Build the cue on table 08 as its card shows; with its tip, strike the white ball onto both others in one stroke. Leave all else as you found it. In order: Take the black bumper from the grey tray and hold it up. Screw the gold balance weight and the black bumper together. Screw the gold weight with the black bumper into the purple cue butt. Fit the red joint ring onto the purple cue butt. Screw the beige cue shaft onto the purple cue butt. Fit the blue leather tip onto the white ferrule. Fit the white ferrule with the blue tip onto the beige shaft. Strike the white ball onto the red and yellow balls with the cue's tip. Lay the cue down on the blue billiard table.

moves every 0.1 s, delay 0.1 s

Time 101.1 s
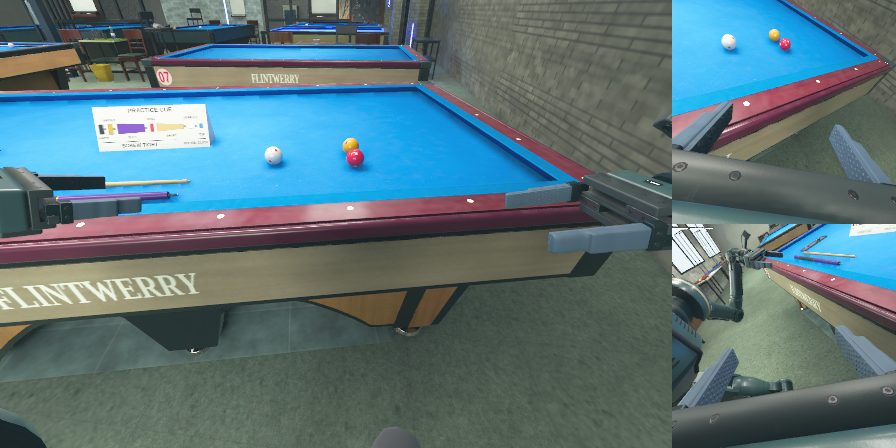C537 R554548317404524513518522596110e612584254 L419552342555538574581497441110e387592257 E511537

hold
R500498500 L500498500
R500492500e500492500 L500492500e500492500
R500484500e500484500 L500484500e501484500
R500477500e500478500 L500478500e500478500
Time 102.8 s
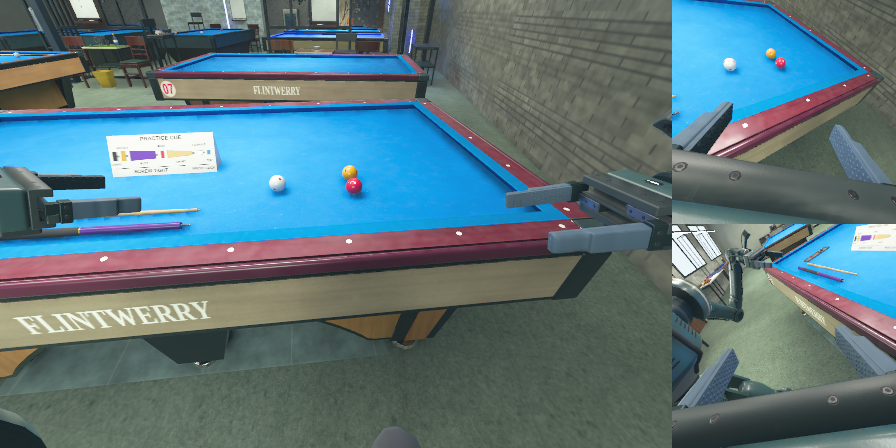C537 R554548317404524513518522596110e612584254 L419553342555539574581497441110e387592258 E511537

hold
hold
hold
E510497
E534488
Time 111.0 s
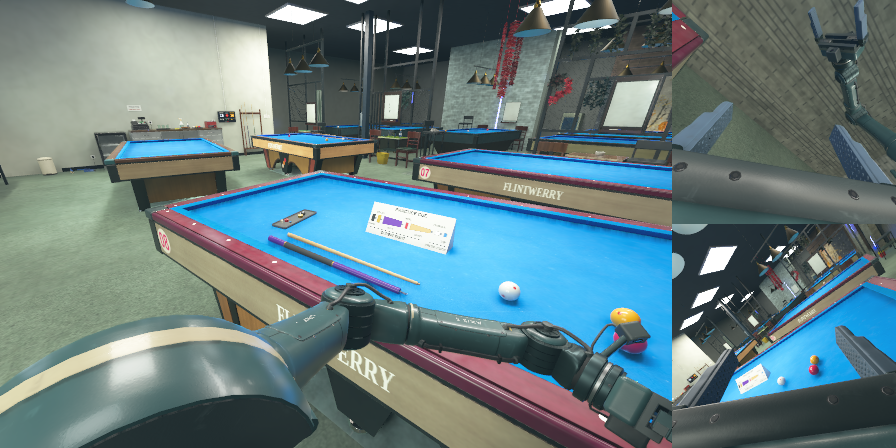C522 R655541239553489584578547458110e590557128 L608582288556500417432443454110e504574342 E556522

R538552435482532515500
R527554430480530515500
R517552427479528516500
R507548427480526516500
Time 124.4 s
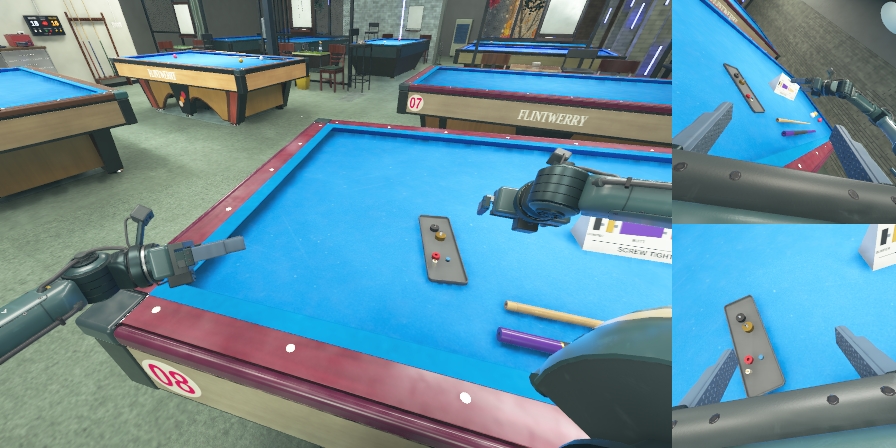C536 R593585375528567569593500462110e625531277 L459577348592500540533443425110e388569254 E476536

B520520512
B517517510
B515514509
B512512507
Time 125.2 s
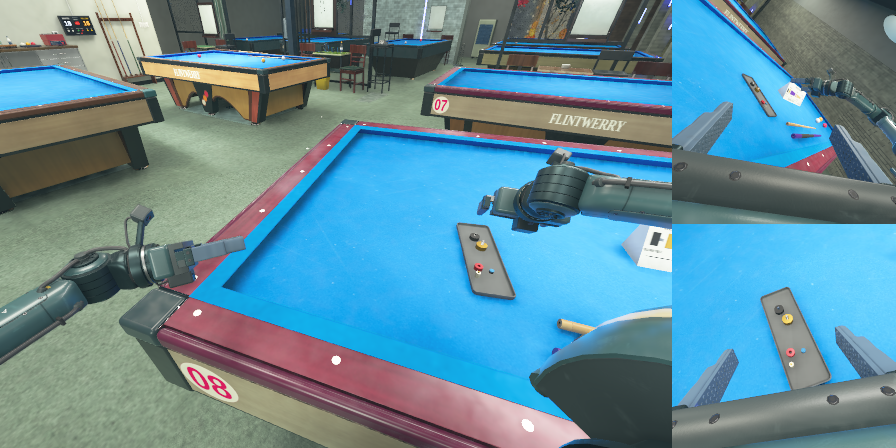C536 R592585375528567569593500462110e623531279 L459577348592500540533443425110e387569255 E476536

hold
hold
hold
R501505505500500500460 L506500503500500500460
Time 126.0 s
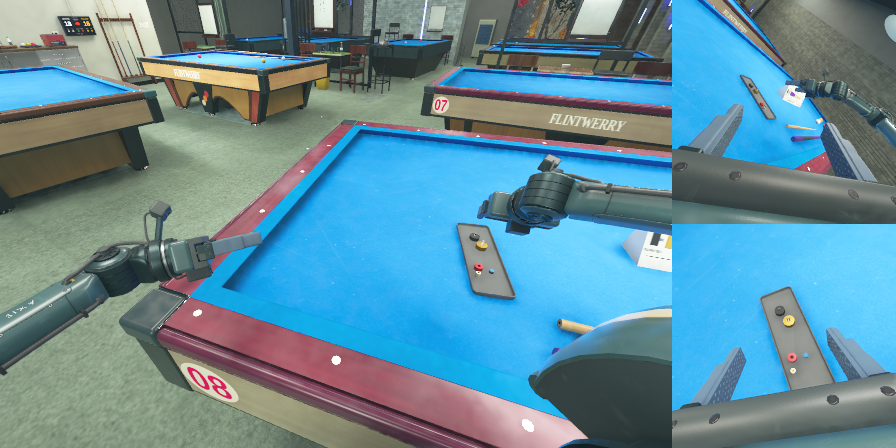C536 R594592381527567569593500463087e622534283 L467577352592500539532443425084e390569259 E476536

R509539536499499501500 L548499521500500499467
R509540536499499500500 L547499521
R509540536499498500500 L543499520500499500500
R509539535499498500500 L532499514
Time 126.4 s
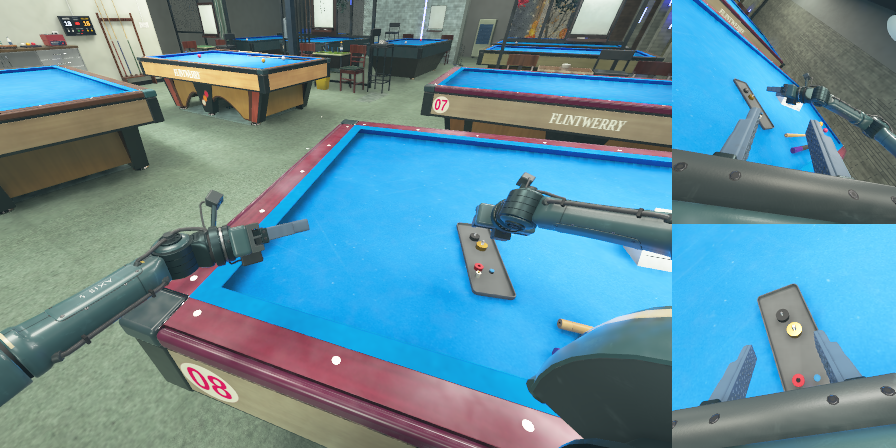C536 R598611398525569568594500466066e615548296 L489576361592499539531442425046e407571272 E476536

R508535532499498501500 L520499509
R506525524 L509499504
R504516516
R502507508
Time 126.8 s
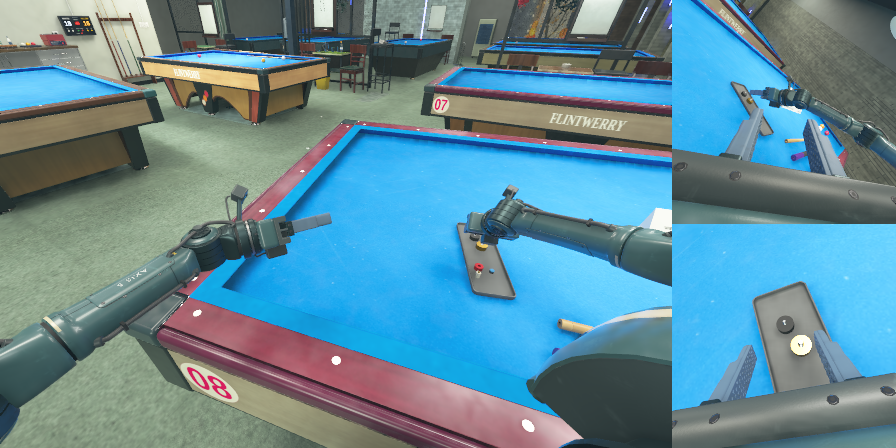C536 R601622408523570567595500467066e609556302 L495576363592499540532442425046e411571274 E476536

hold
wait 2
R500500500
hold
R501502503499500500473
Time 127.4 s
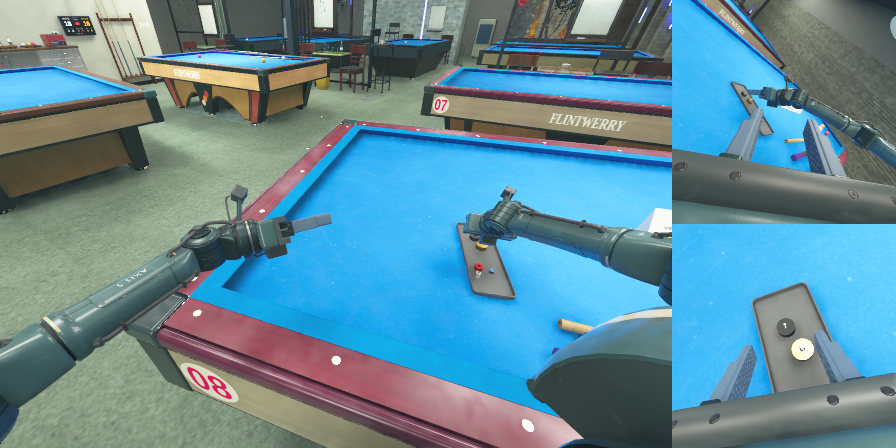C536 R601623409523570568595500467066e608558304 L495576363592499540532442425046e411571274 E476536

R502506507
R505511513498500501500
R507517519497500501500
R507518520497500501500
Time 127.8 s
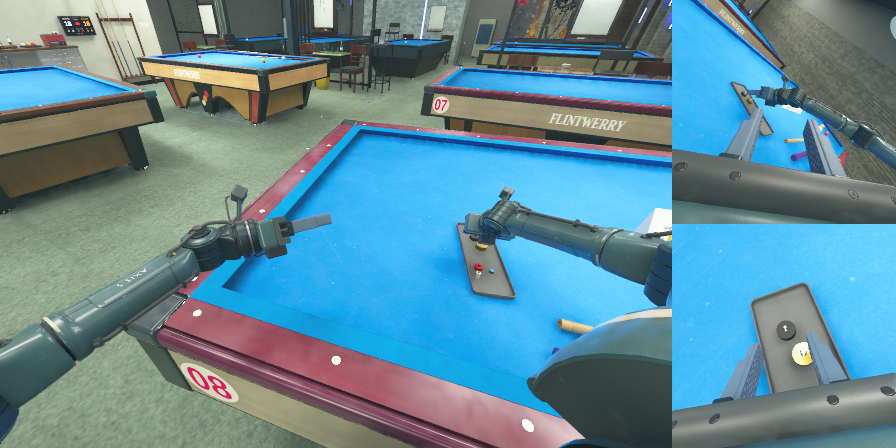C536 R602626412523571566595500468045e605560306 L495576363592499540532442425046e411571274 E476536

R505517517
R505514512499500500500
R504512509 L500500500
R502510506
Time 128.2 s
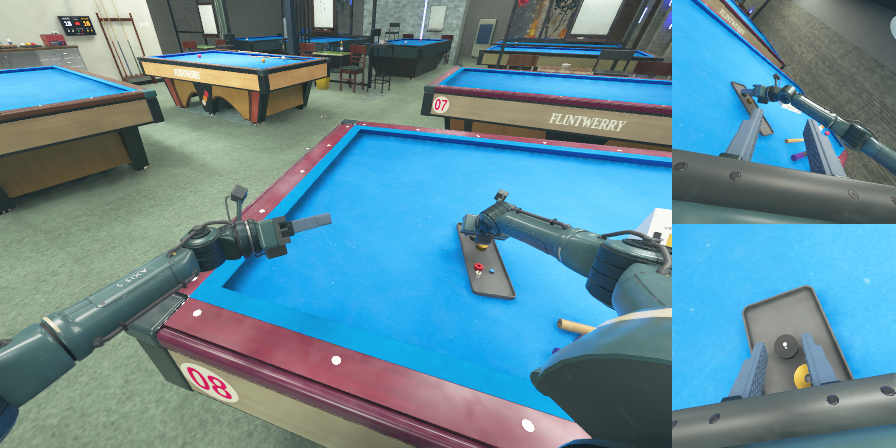C536 R605633419522574564595500468039e595566313 L495576363592499540532442425046e411571274 E476536

R501507504
R501504502
R501504501
hold
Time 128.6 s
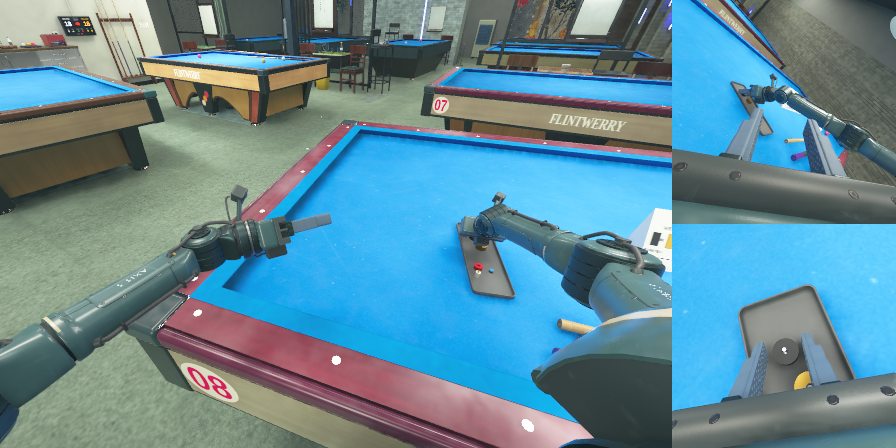C536 R605635422522574564595500468039e590568316 L495576363592499540532442425046e411571275 E476536

hold
hold
R500501500
R500500499499500500461
R500499499
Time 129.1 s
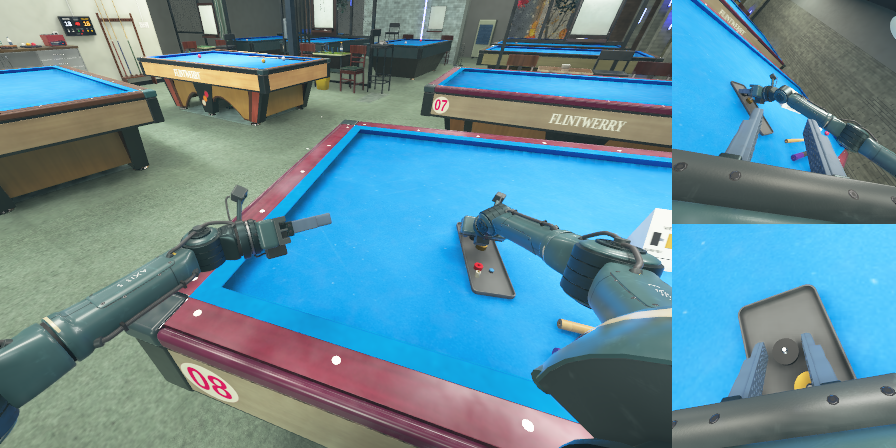C536 R605635422522574564595500468038e590568316 L495576363592499540532442425046e411571274 E476536

hold
hold
hold
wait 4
R500496499
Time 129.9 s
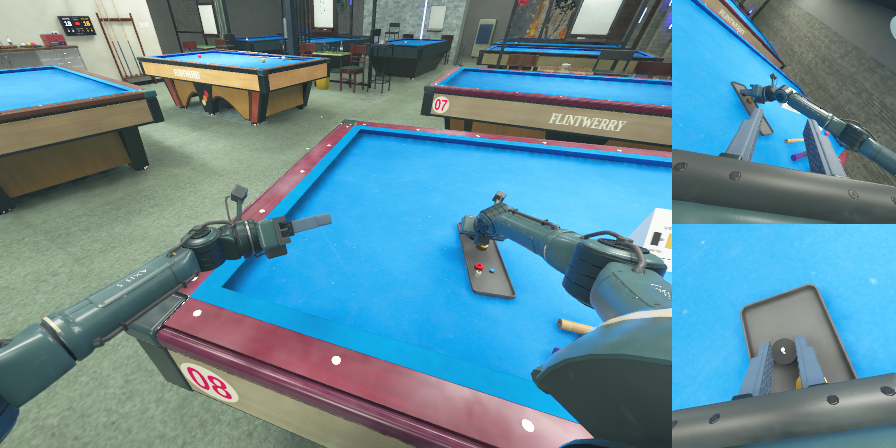C536 R605635421522574564595500468025e591568316 L495576363592499540532442425046e411571274 E476536

R499492498
R498485495
R495479492500500501500
R491476489499500503500
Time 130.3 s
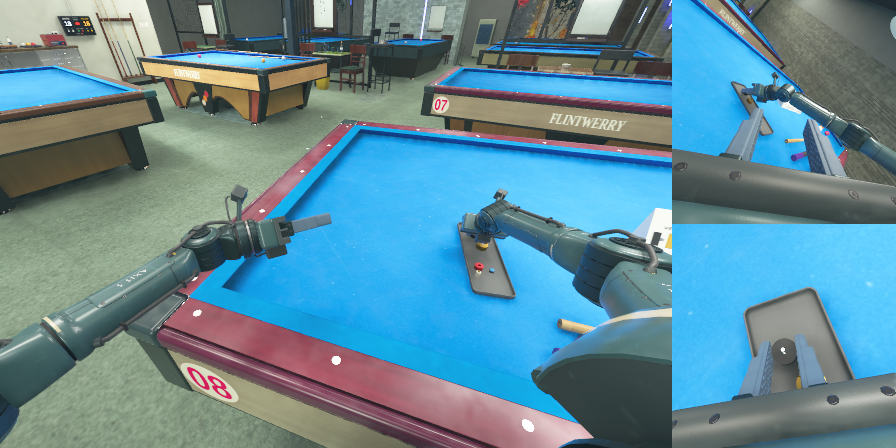C536 R605632420522574564595500468025e594566314 L495576363592499540532442425046e411571274 E476536

R484477488498500506500
R476480486497499510500
R469482483495499513500
R463483481494499515500
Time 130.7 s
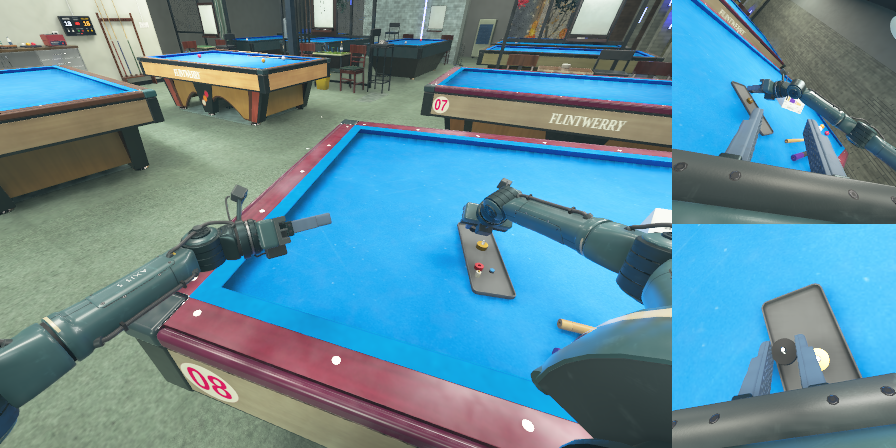C536 R599622415516577562594507468025e602560309 L495576363592499540532442425046e411571274 E476536

R459484480494498517500e511487492
R457484479493498518500e509488494
R457484479493499518500
R456484480493499518500
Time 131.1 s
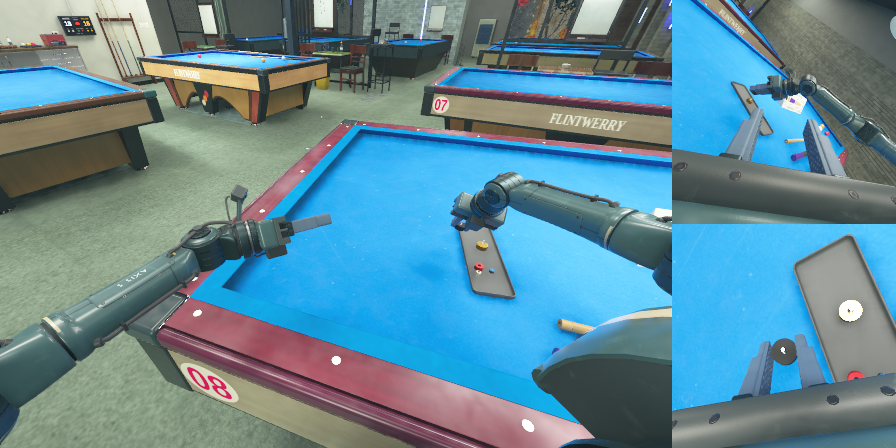C536 R582615407496583555591526468025e607554306 L495576363592499540532442425046e411571274 E476536

R456483480494498518500
R457483480494498518500
R457483479493499518500
R457483479493499518500
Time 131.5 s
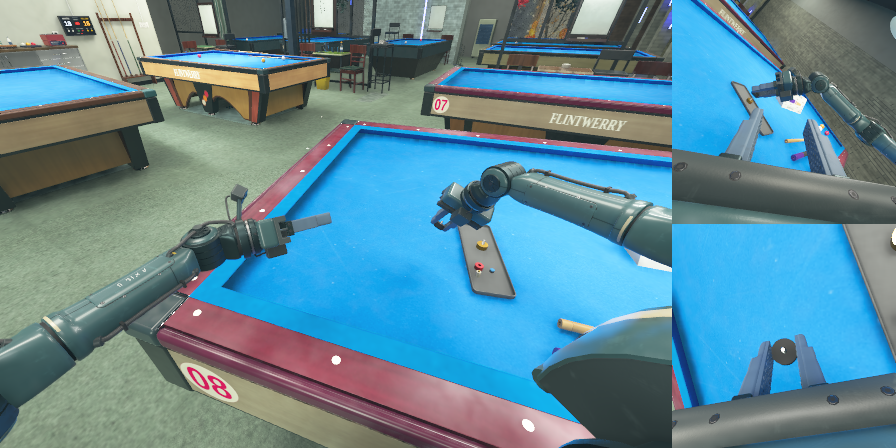C536 R564607398473584547582545466025e609552303 L495576363592499540532442425046e411570274 E476536

R457482479493498518500
R458482479493498518500
R458481480494499518500
R458481480494499517500
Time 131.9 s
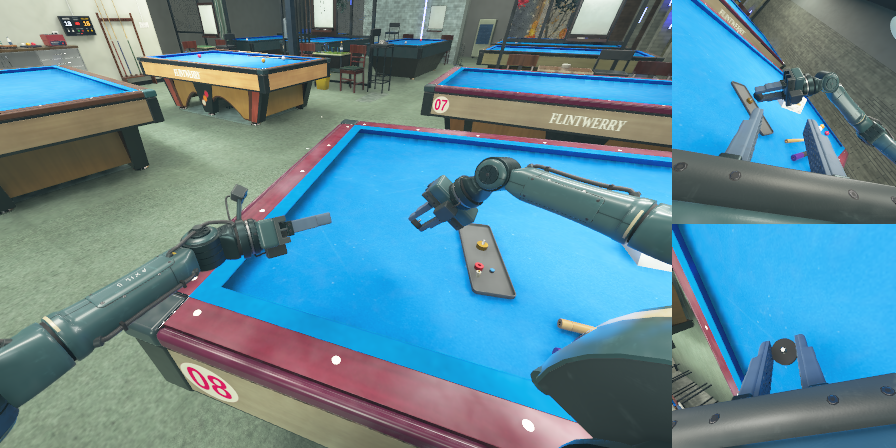C536 R545600389451578538569562462025e610552302 L495576363592499540532442425046e411571274 E476536

R458481479493499517500
R457481479493498518500
R458481480494498518500e498501502
R459481480494499518500
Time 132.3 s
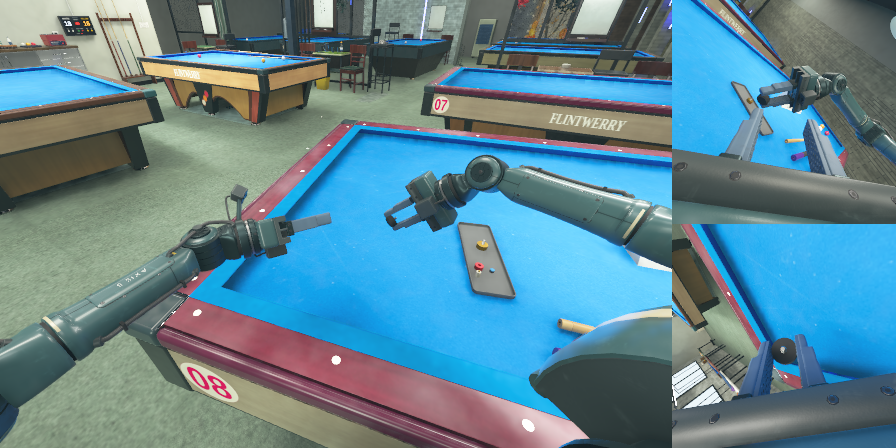C536 R527592380432566530552573456026e610553303 L495576363592499540532442425046e411571274 E476536

R459480480494499518500
R460481480494499517500
R464482482494499515500
R474486486496499511500
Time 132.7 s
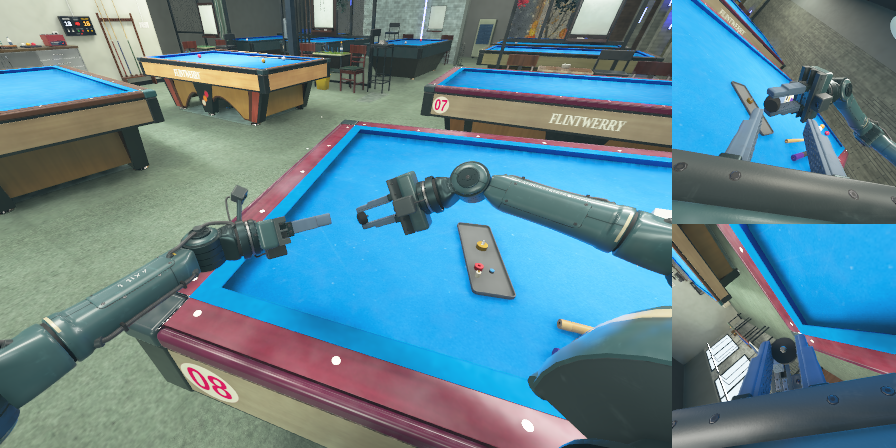C536 R510584372416549524532580450026e608555304 L495576363592499540532442425046e411571274 E476536

R483491492497499508500
R492496497
hold
hold
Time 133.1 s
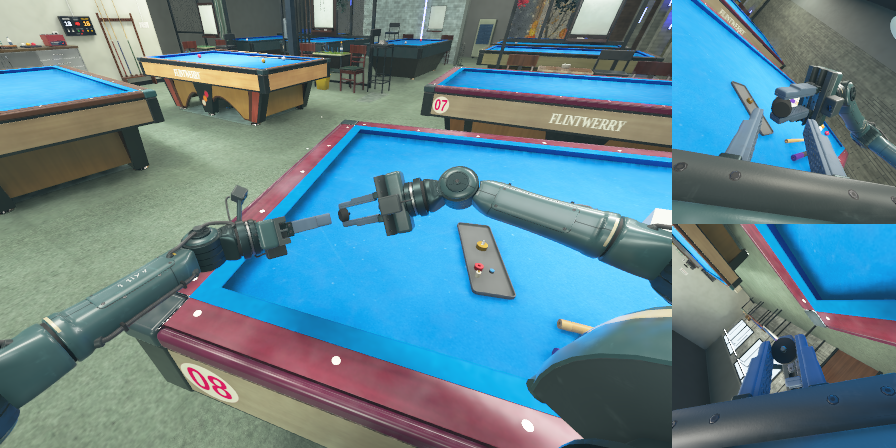C536 R502579368411539521523581446026e607558305 L495576363592499540532442425046e411571274 E476536

hold
L502500501
L506501503
L511501506
L514501507
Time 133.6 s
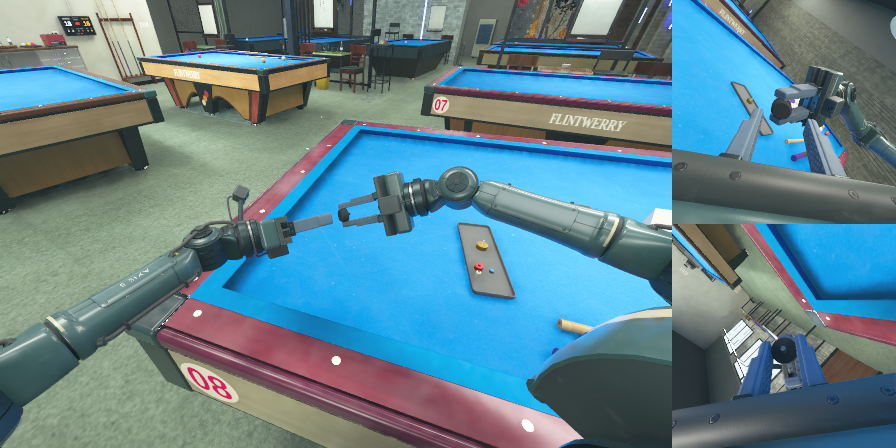C536 R502579368411539521523581446026e607558305 L496576364592499540532442425046e412571275 E476536

L516501508
L516501508
L512501506
L508501504
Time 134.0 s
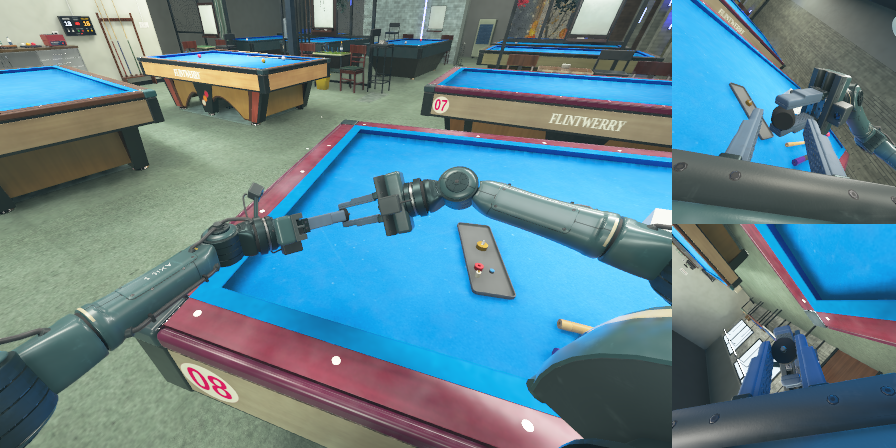C536 R502579368411539521523581446026e607558305 L502577367592499540532442425046e419570278 E476536

hold
hold
hold
L500500500500500500460
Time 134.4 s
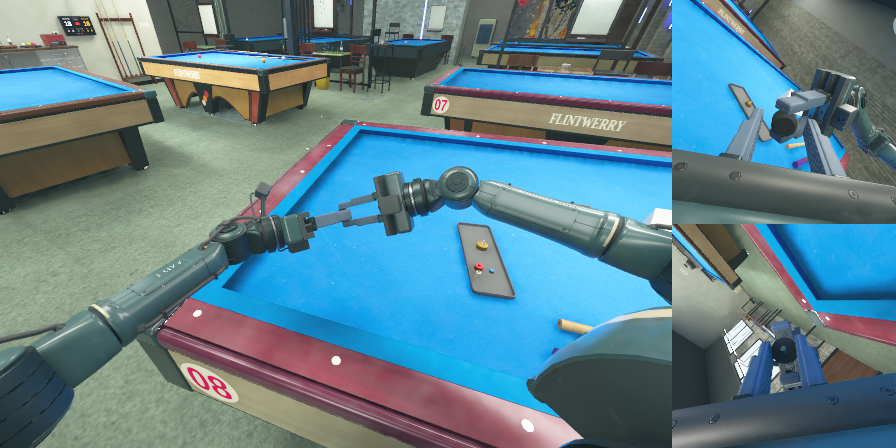C536 R502579368411539521523581446026e607558305 L504577368592499540532442425046e421570279 E476536

L500500500500500500460
L500500500500500500460
L500500500500500500464
hold
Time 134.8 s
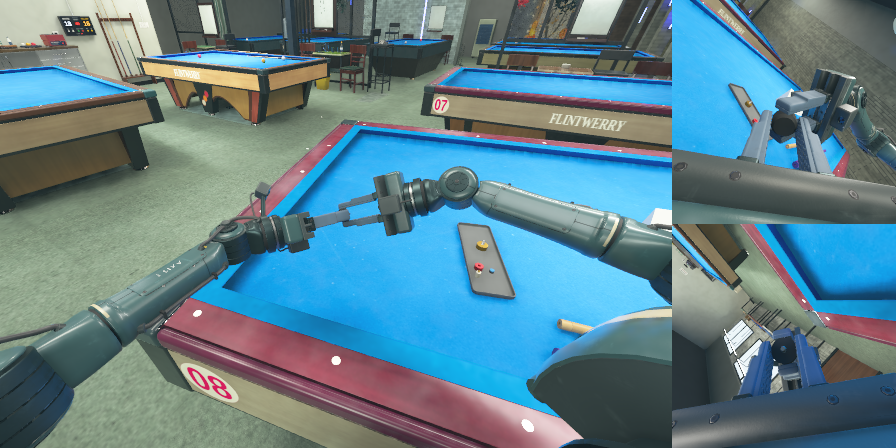C536 R502579368411539521523581446026e607558305 L504577368592499540532442425026e421570279 E476536

hold
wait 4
R500500500500500500540
hold
hold
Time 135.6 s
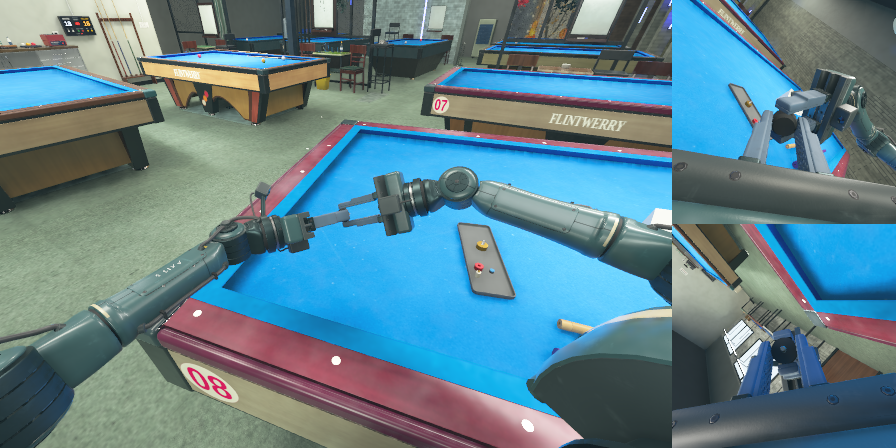C536 R502579368411539521523581446031e607558305 L504577368592499540532442425025e421570279 E476536

hold
hold
hold
hold
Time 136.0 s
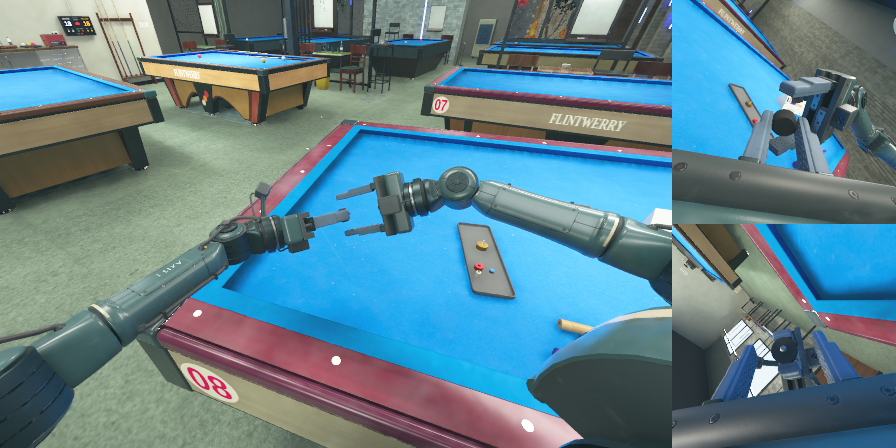C536 R502579368411539521523581446066e607558305 L504577368592499540532442425025e421570279 E476536

hold
R503499500
R509498501
R517498503501500499500 L496500498
R526500506501500497500 L488500495
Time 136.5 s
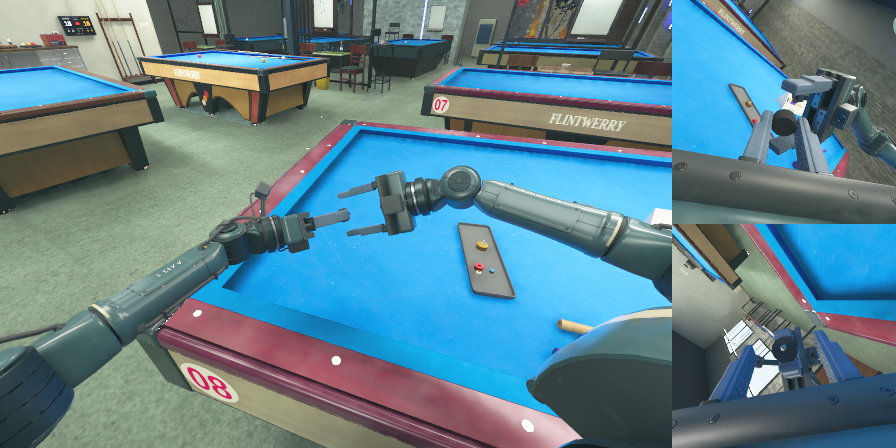C536 R503579368411539521523581446066e608557304 L504577368592499540532442425025e421570279 E476536

R532504508502501494500 L482500492e480500492
R535511510504501489500 L481500491e479499491
R536517511505501485500 L485500493490500495500e484497494
R536520512506501483500 L493500497470500486500
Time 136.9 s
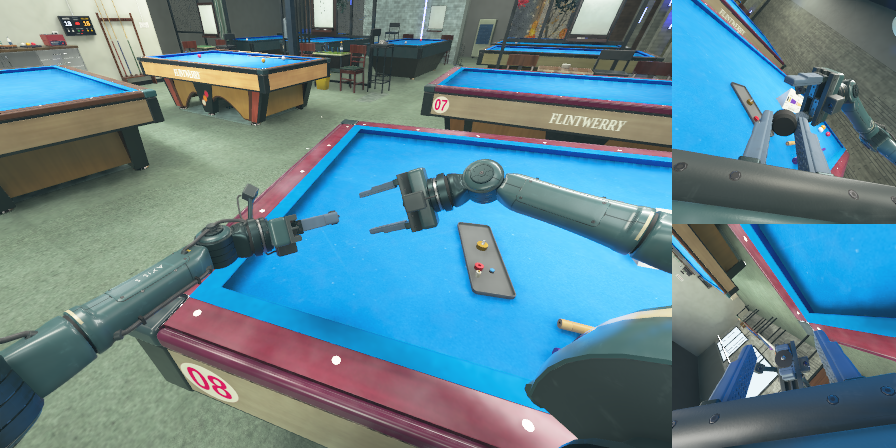C536 R516581371415547524530581449066e612553300 L498577365592499540532442425025e415570276 E476536

R536520512506502483500 L499500499456500480500
R537520512506502482500 L500500500451500478500
R537520511506502482500 L500500500451500478500
R537520512506501482500 L500500501451500478500
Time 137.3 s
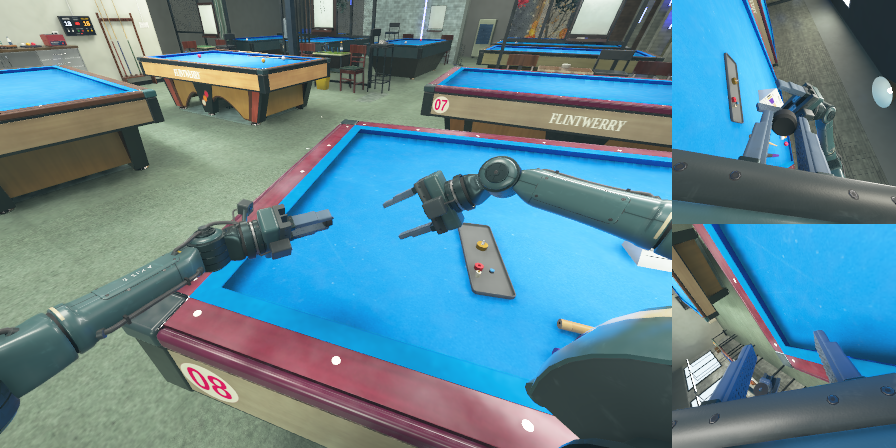C536 R532590376429564530549575455066e614549298 L496577364592498540512406469025e412567276 E476536

R538520512506501482500 L500500501450501478500
R538520512506502482500 L500500500450501478500
R538519512507502483500 L500500499451500478500
R538519512507502483500 L500500500451500479500e499484504
